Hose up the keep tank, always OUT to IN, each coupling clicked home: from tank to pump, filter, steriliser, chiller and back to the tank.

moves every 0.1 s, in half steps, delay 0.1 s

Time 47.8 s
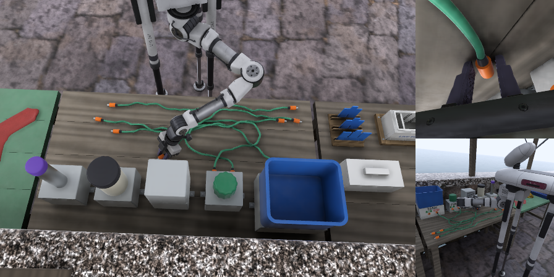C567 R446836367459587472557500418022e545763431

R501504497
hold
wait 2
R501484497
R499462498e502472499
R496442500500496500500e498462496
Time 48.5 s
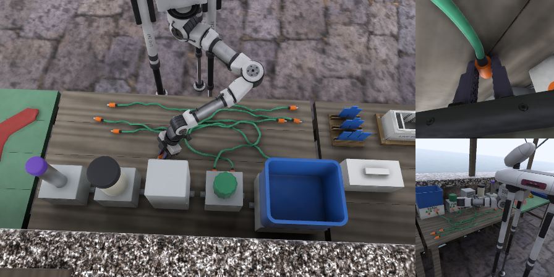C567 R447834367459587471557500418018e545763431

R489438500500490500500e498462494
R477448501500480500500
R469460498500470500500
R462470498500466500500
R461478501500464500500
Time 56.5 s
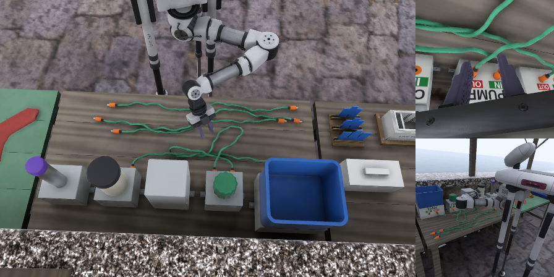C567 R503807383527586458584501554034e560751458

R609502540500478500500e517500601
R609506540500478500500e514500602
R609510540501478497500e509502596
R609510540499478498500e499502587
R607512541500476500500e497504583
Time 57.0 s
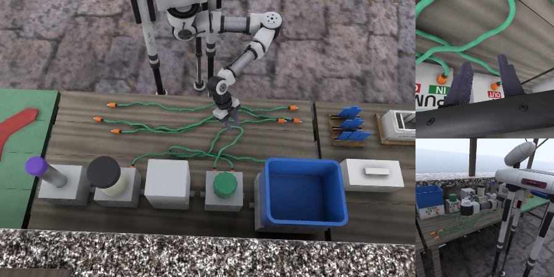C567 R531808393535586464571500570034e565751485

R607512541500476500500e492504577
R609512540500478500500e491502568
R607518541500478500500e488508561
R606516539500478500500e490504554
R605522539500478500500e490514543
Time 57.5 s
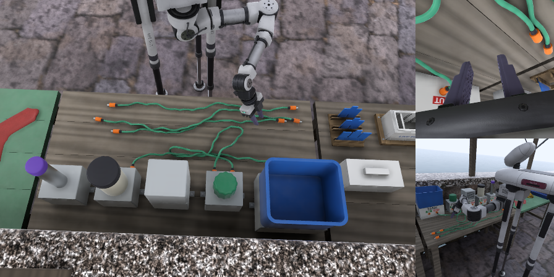C567 R560813404542587472555500584034e563752505

R606518539502478499500e491508536
R605526539502478499500e493512526
R604526538500478500500e493512520
R601526536499478498500
R585524532499482498500
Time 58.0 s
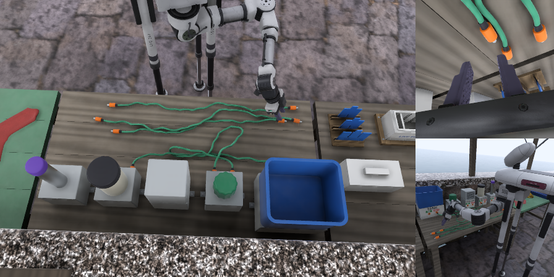C567 R588819413546587482537500593034e561755514

R562518524500486500500e498510505
R536512514
hold
R500502500
hold
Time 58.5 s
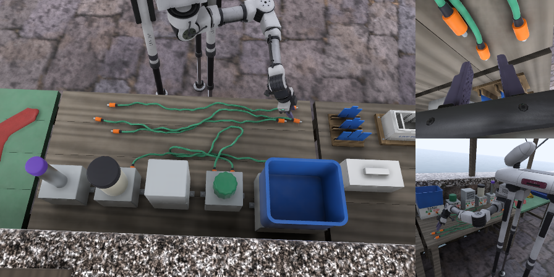C567 R600822417547587486529500596034e560758515

hold
hold
R509516496500498500500
R520532492500496500500
R525544488500496500500
R525542488e505518481
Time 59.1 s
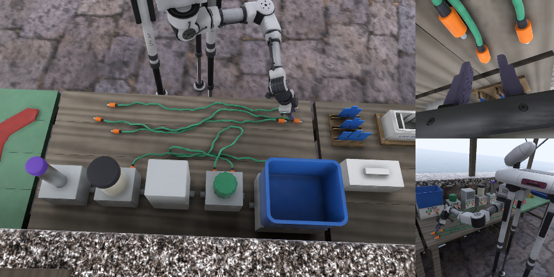C567 R602826416548587486528500596034e561760514

R520538492499498498500e504514483
R517530493
R514526497
R514524498
hold
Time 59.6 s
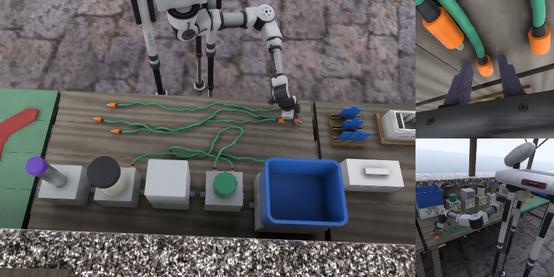C567 R607835414549586487526500596034e562765510

R502506499
R502504499500500500466
hold
hold
hold
hold
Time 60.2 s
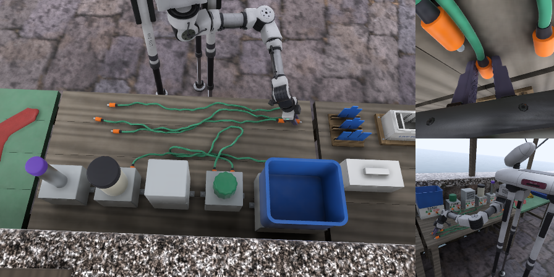C567 R608836414548586486527501596019e561766509

hold
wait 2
R501482502
R501458502
R491440495e504466498
R479436487500504500500e504458498
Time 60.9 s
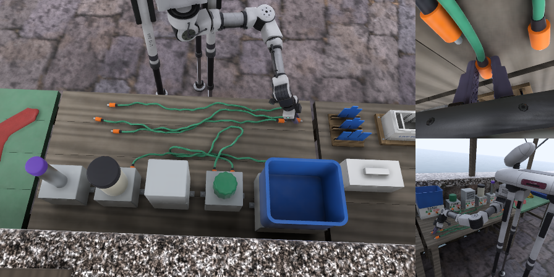C567 R608832414548586486526500596018e562764510

R455440469501508502500
R434444454501512502500
R419452444500514500500
R413456445500516500500e509476468
R408460445500518500500e506474463
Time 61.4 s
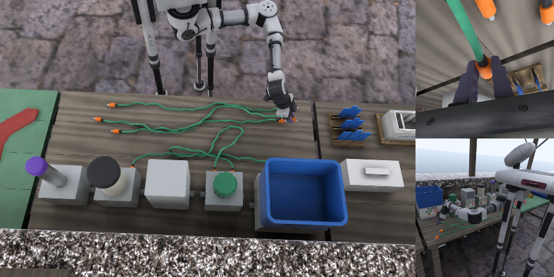C567 R595817405547587483534500594018e563756506

R407464447500518500500e506476457
R403468449500518500500e506486457
R402468449500518500500e505482455
R401470454501518502500e504480451
R399472455501518502500e502484447
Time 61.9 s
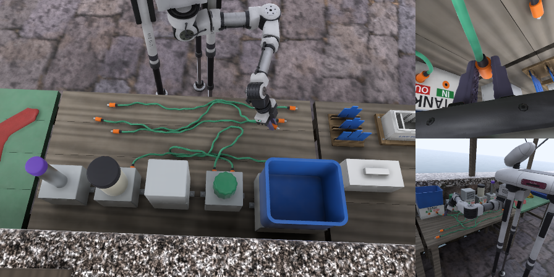C567 R570807392544586475549500587018e565750495

R398474457500518500500e501486444
R396476458500520500500e498490438
R395478461500520500500e494486433
R392482464501520502500e494492431
R391484467500520500500e491492430
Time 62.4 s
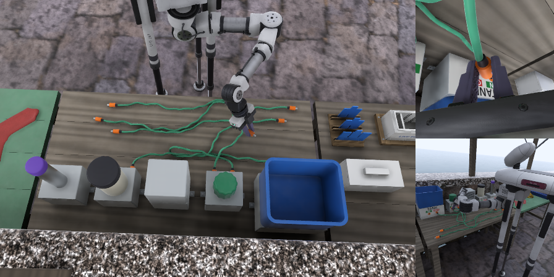C567 R542800381539586468563500577018e564746479

R392486468498520501500e486490428
R391490471500520500500e482492425
R390492474501520502500e476496421
R387496477501520502500e471494419
R388498479500522500500e467498419
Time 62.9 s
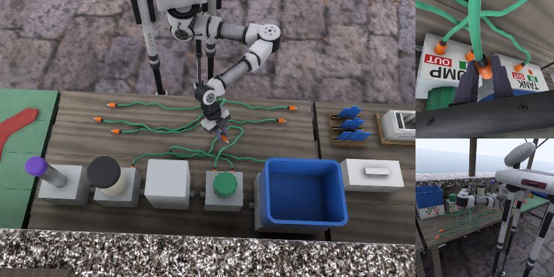C567 R513797374532587462576500565018e560744459

R387502481500522500500e462498418
R387506483498520501500e456500419
R386508486498520501500e452502420
R387512488500522500500e449506422
R388516490501522502500e444506426
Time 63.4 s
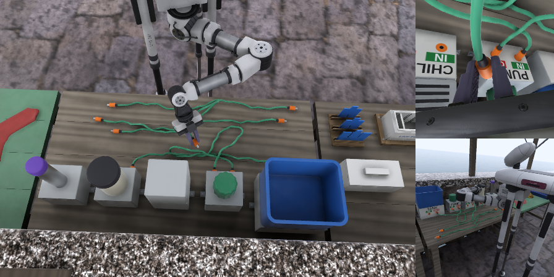C567 R483798369525586456587500549018e549744437

R389518491501520502500e437510426
R387522494500520500500e435510429
R387524494500522500500e427510433
R388528496500522500500e429518438
R391528497499520503500e423522443
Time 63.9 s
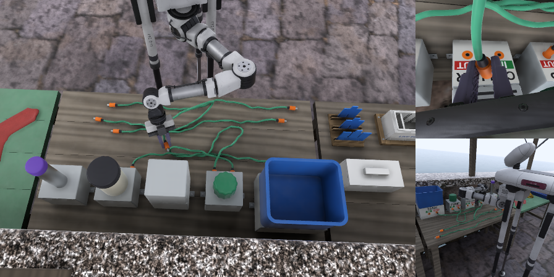C567 R454803368516587453595499531018e532746418

R390532500499520503500e421518448
R392536499500520500500
R392538499500520500500
R394542500500520500500e416526463
R397544501498520501500e418524469
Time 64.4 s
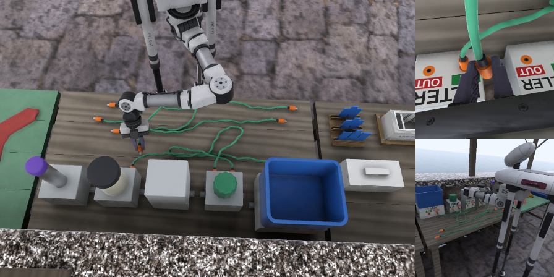C567 R425812367507587451599500513018e511752404

R401548501501518502500e421528476
R415546494501516502500e430530483
R435542483500512500500e448526489
R463534474498508501500e467516494
R485524469
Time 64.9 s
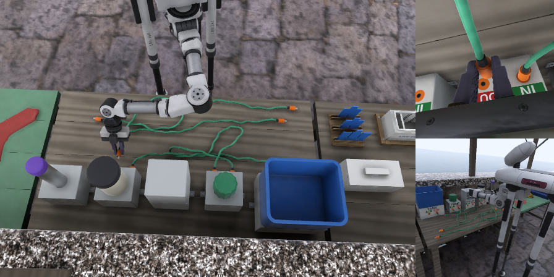C567 R401824366500587450600499498018e491759398

R497508477
hold
R502500499
R502500499
hold
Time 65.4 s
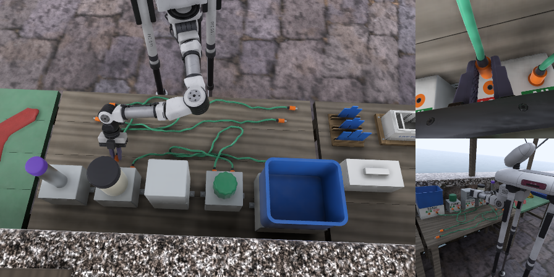C567 R399827362498586450600500497018e489760398

hold
hold
hold
R501500502
hold
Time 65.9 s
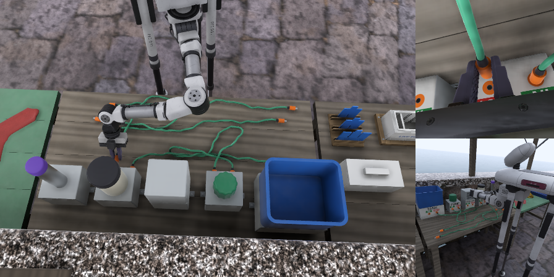C567 R399827362498586450600500497018e489760398

hold
hold
hold
hold
hold
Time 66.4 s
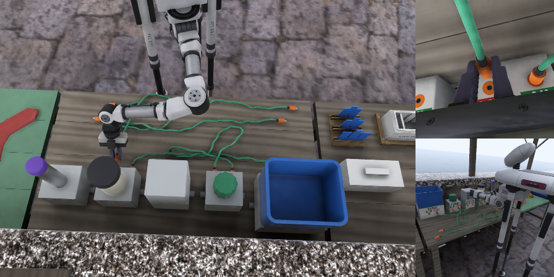C567 R399827362498586450600500497018e489760398

hold
hold
hold
hold
hold
